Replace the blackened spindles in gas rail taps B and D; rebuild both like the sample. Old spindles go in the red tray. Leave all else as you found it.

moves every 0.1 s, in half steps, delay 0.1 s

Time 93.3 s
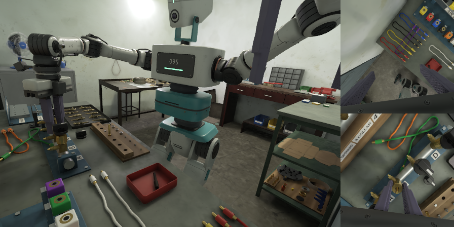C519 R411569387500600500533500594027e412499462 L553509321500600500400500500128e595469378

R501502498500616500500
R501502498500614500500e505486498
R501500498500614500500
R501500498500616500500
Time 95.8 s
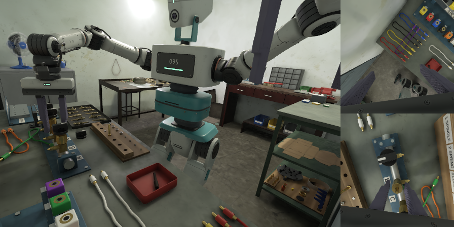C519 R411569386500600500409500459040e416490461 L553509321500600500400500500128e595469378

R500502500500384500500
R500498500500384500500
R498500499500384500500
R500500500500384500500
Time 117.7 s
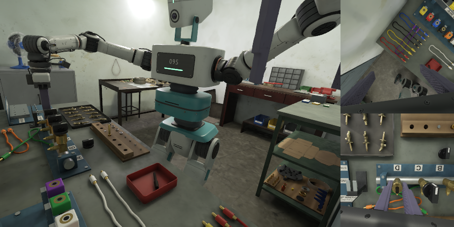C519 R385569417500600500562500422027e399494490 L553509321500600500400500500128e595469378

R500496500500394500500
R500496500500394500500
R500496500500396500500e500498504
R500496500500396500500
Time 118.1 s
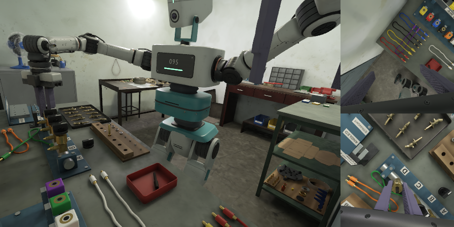C519 R385569417500600500600500490027e399497490 L553509321500600500400500500128e594469378

R500496500500394500500
R500496500500394500500
R500496500500396500500
R500496500500396500500
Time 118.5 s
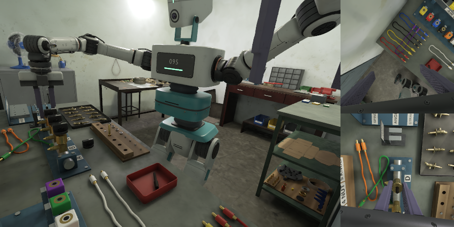C519 R385569417500600500576500565027e398497490 L553509321500600500400500500128e595469378

R500496500500396500500
R500496500500396500500e500500500
R500496500500396500500
R500496500500394500500
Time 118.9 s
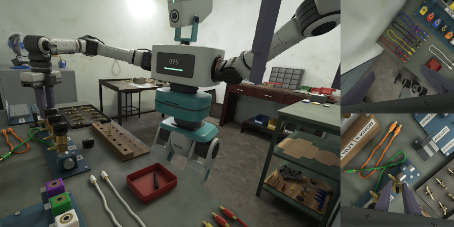C519 R385569417500600500508500600027e398499491 L553509321500600500400500500128e595469378

R500498500501394498500
R500498500500396500500
R500498500500402500513e500498500
R500498500500434500500
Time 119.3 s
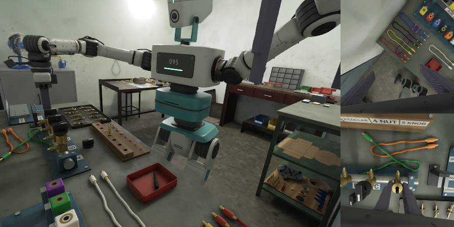C519 R385569417500600500434500575027e398500491 L553509321500600500400500500128e594469378

R500498500500468500500
hold
hold
hold
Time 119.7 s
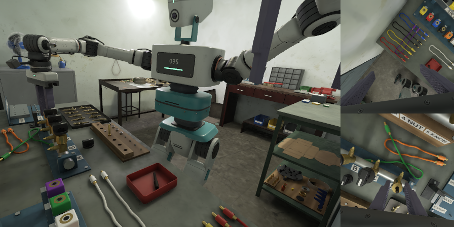C519 R385569417500600500413500550040e398500491 L553509321500600500400500500128e595469378

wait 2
R500500500
R500500500500508500500
R500500500500548500500
R500500500500594500500
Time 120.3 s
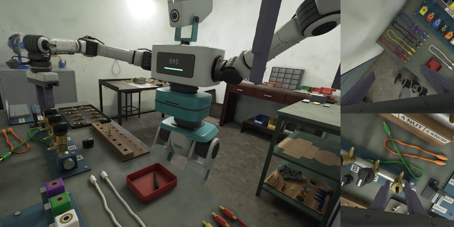C519 R385569417500600500415500552040e398500491 L553509321500600500400500500128e595469378

R500500500500614500500
R500500500500616500500
R500500500500616500500e503488499
R500500500500618500500
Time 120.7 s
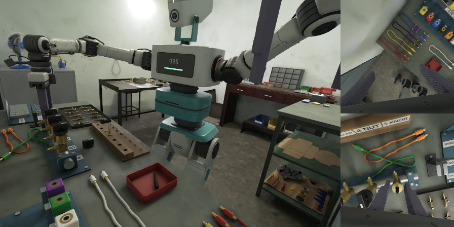C519 R385569417500600500477500597040e398500491 L553509321500600500400500500128e595469378

R500500500500618500500
R500500500500618500500
R500500500500618500500
R500500500500618500500e502490501
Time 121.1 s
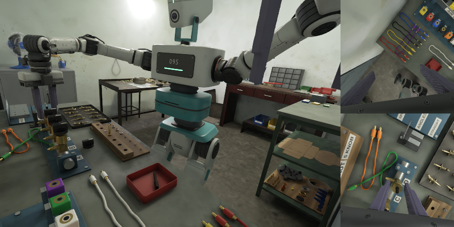C519 R385569417500600500562500579040e398498490 L553509321500600500400500500128e595469378

R500500500500616500500
R500498500500616500500
R500500500500618500500
R500500500499618502500e503488499
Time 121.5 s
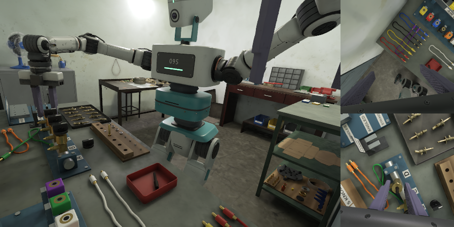C519 R385569417500600500600500502040e398496490 L553509321500600500400500500128e595469378

R500500500499616502500
R500500500500616500500
R500500500500618500500
R500500500500618500500
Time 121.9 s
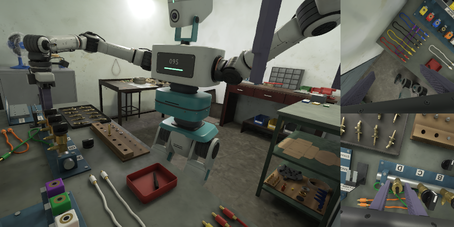C519 R385569417500600500564500423040e399494490 L553509321500600500400500500128e595469378

R500500500500618500500e505484498
R500500500500618500500
R500498500500616500500
R500500500500616500500
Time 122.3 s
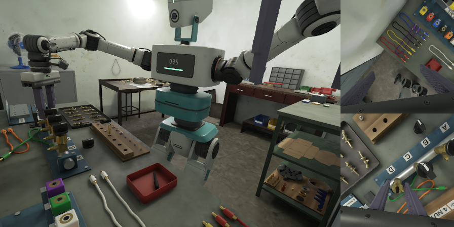C519 R385569417500600500479500402040e400492490 L553509321500600500400500500128e595469378

R500500500500618500500
R500500500500610500460
R500500500500574500500
R500500500500526500500
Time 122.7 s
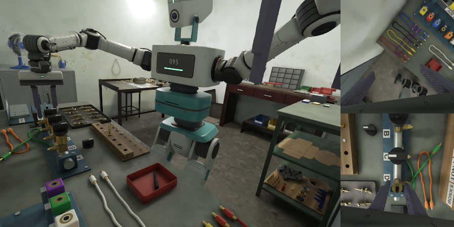C519 R385569417500600500412500453040e400490490 L553509321500600500400500500128e595469378

R500500500500460500500
R500500500500408500500e500502500
R500498500500386500500
R500498500500382500500
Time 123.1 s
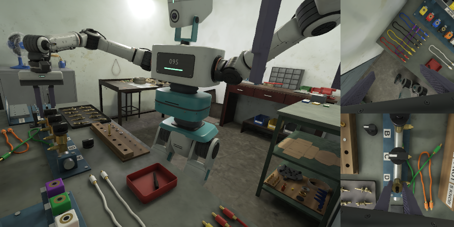C519 R385569417500600500424500435027e400490490 L553509321500600500400500500128e594469378

R500498500500382500500
R500498500500384500500
R500498500500384500500
R502498501500382500500
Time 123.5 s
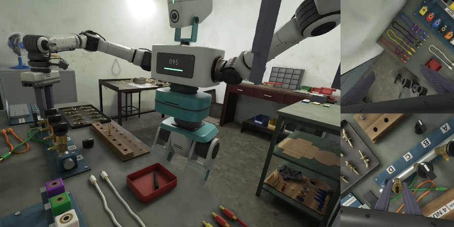C519 R384569417500600500503500400027e399493490 L553509321500600500400500500128e594469378

R502498501500382500500e498504499
R502498501500382500500
R502498501500382500500
R500498500500382500500
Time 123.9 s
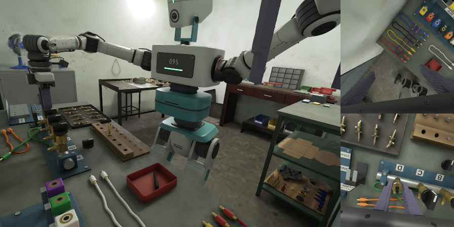C519 R385569417500600500580500440027e399495490 L553509321500600500400500500128e595469378

R499498502500382500500e499504502
R499498502500384500500
R499498502500384500500
R499498502500382500500
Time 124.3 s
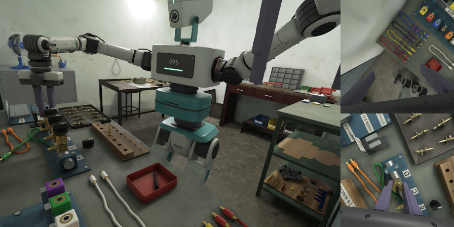C519 R385569417500600500597500525027e398497490 L553509321500600500400500499128e594470378

R499500502500382500500
R499500502500382500500e499500502
R499500502500382500500
R500500500500384500500
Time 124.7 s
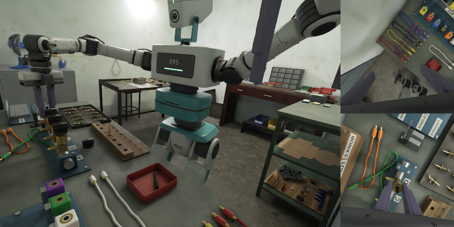C519 R385569417500600500541500591027e398498491 L553509321500600500400500500128e594469378

R498500499500384500500
R498500499500382500500
R498500499500382500500
R498500499500390500513e500500500
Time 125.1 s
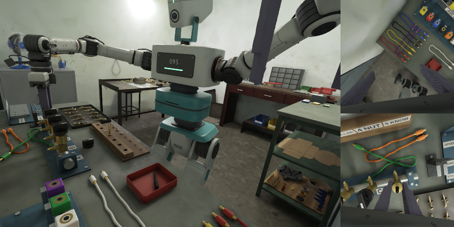C519 R385569417500600500455500589027e398500491 L553509321500600500400500500128e595469378

R498500499500426500500
R498500499500466500500
hold
R502500501500498500500
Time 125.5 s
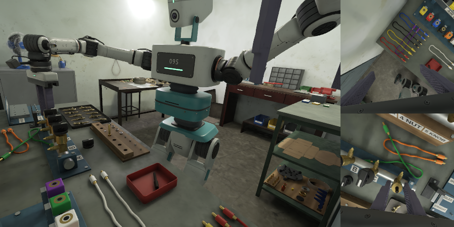C519 R384569417500600500414500551040e398500491 L553509321500600500400500500128e595469378

R503500499
hold
hold
hold
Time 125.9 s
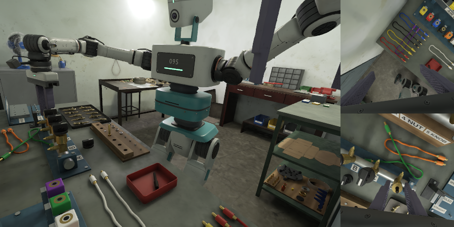C519 R385569417500600500413500550040e398500491 L553509321500600500400500500128e595469378

R500500500500550500500
R500500500500600500500
R500500500500616500500
R500500500500616500500e502492501
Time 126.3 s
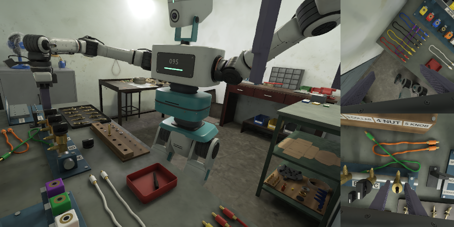C519 R385569417500600500446500584040e398500491 L553509321500600500400500500128e595469378

R500500500500618500500
R500498500500618500500
R500500500500616500500
R500500500500616500500e503488499
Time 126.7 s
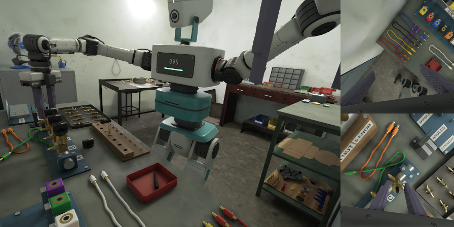C519 R385569417500600500532500595040e398499490 L553509321500600500400500500128e595469378

R500500500500618500500
R500500500500618500500
R500500500500618500500
R500500500499618502500
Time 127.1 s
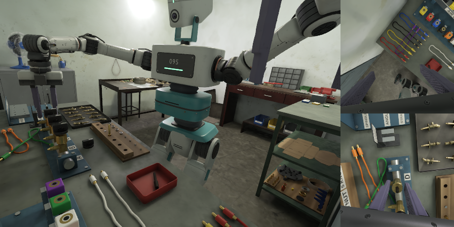C519 R385569417500600501594500534040e398497490 L553509321500600500400500500128e595469378

R500500500499616502500e503486503
R500500500500616500500
R500500500500618500500
R500500500500618500500
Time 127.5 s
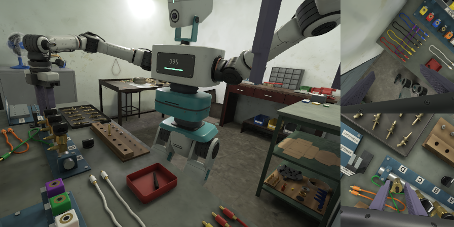C519 R385569417500600500585500448040e399495490 L553509321500600500400500500128e595469378

R500500500500616500500
R500500500500616500500
R500500500499618502500e504486501
R500500500499618502500
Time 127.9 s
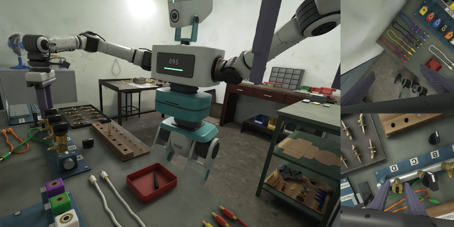C519 R385569417500600500513500401040e399494490 L553509321500600500400500500128e595469378

R502498501500618500500
R500500500500618500500
R498500499500616500500e505486498
R500500500500610500460
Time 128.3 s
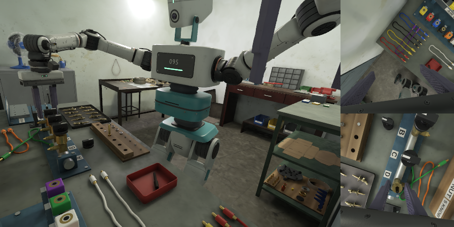C519 R385569417500600500431500428040e400491490 L553509321500600500400500500128e594469378

R500500500500574500500
R500500500500524500500
R500500500500460500500
R500500500500408500500
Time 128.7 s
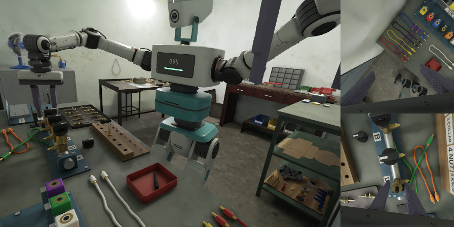C519 R384569417500600500409500459032e401490489 L553509321500600500400500500128e595469378

R500500500500388500500
R500500500500384500500
R500500500500382500500e497506501
R500498500500382500500
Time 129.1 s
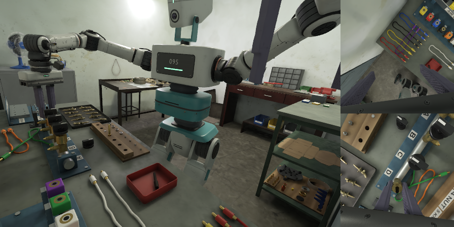C519 R385569417500600500470500405027e400492490 L553509321500600500400500500128e595469378

R500498500500382500500
R500498500500382500500
R500498500500384500500
R500500500500384500500e500502500
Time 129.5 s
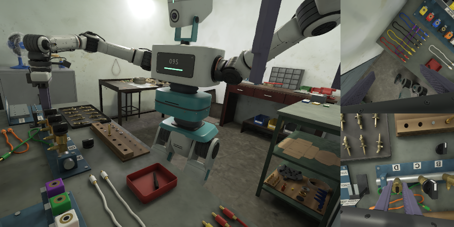C519 R385569417500600500556500417027e399494490 L553509321500600500400500500128e595469378

R500500500500382500500
R500500500502382501500
R500500500500382500500
R500500500500382500500
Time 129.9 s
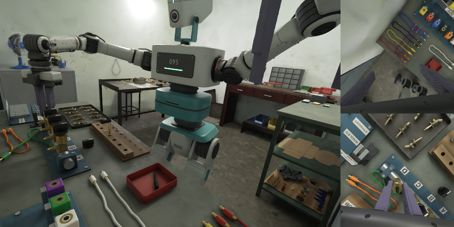C519 R385568417500600500600500491027e399496490 L553509321500600500400500500128e595469378

R500500500500382500500
R500500500500384500500
R500500500500384500500e500500500
R500500500500382500500
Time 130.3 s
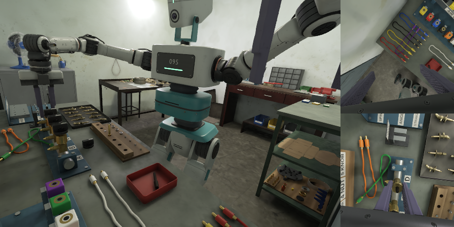C519 R385568417500600500569500572027e398498491 L553509321500600500400500500128e594469378

R500500500500382500500
R500500500500382500500
R500500500500382500500
R500500500500382500500
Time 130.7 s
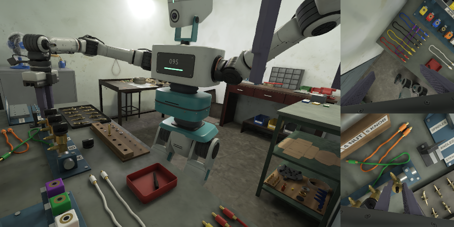C519 R385568417500600500487500599027e398499491 L553509321500600500400500500128e595469378

R500500500500384500500e500500500
R500500500500390500513
R500500500500426500500
R500500500500466500500
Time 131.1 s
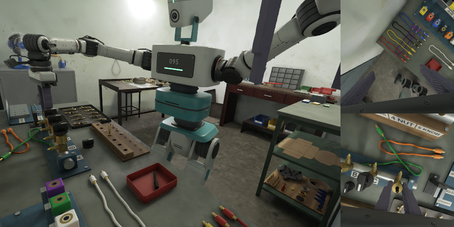C519 R385568417500600500418500557027e398500491 L553509321500600500400500500128e595469378

hold
R500500500500498500500
hold
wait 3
R500500500500550500500
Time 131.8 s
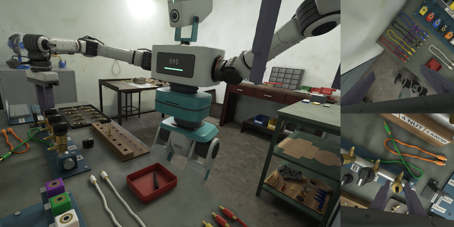C519 R385568417500600500413500550040e398500491 L553509321500600500400500500128e595469378

R500500500500600500500
R500500500500616500500e502490501
R500500500500616500500
R500500500500616500500
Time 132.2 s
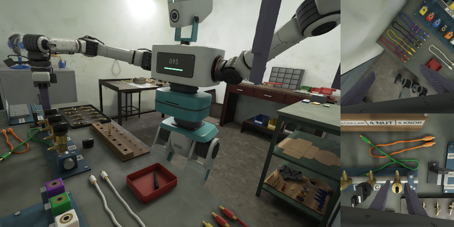C519 R385568417500600500456500590040e398499491 L553509321500600500400500500128e595469378

R500500500500618500500
R500500500500618500500
R500500500500618500500e502490501
R500500500500618500500
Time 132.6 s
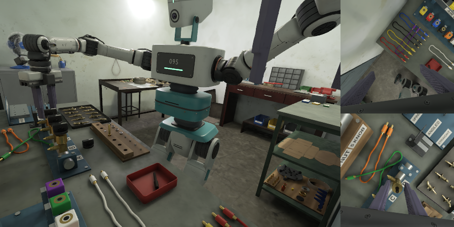C519 R385568417500600500543500591040e398498490 L553509321500600500400500500128e595469378

R500500500500616500500
R500500500500616500500
R500498500499618502500
R500500500499618502500e503486499
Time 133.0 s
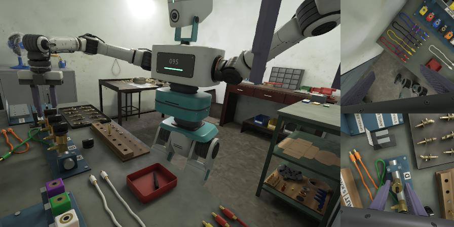C519 R385568417500600500597499524040e398497490 L553509321500600500400500500128e595469378

R500500500500618500500
R500500500500618500500
R500500500500616500500
R500500500500616500500
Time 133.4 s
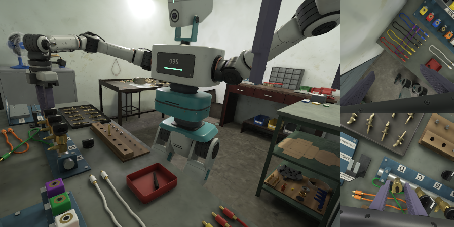C519 R385568417500600500579500438040e399495490 L553509321500600500400500500128e595469378

R500500500500618500500e503490497
R500500500500618500500
R500500500500616500500
R500500500500616500500e505484498
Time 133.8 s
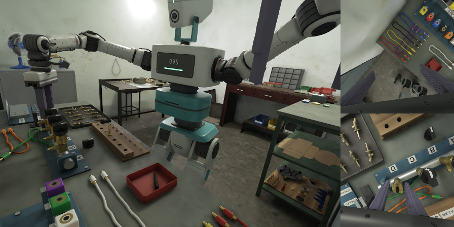C519 R384568417500600500502500400040e399493490 L553509321500600500400500500128e595469378

R500500500500618500500
R500498500500618500500
R502500501500610500460
R500500500500574500500
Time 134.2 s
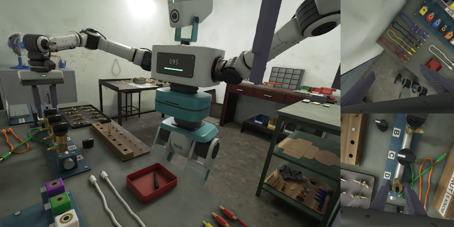C519 R385568417500600500423500436040e400490490 L553509321500600500400500500128e595469378

R500500500500526500500
R500498500500462500500
R500498500500412500500
R500496500500392500500
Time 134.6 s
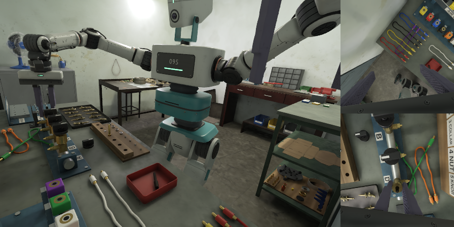C519 R385568417500600500412500453027e400490490 L553509321500600500400500500128e595469378

R500494500500388500500
R500494500500386500500e499502502
R500492500500386500500
R500492500500388500500
